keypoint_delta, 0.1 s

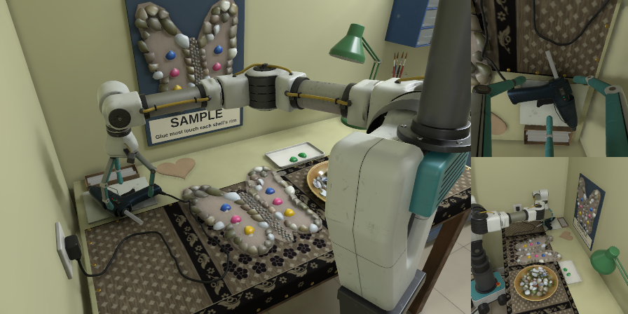R -312 579 751, -8 100 4, -99 -7 -7, 115, tips 0 -64 199, 55 32 200, -55 32 200. Base. Camera 645, 0 52 85, 100 0 0

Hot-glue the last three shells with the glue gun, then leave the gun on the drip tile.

R500526503504501502495500497t500500500i500500500m500500500 B500500500
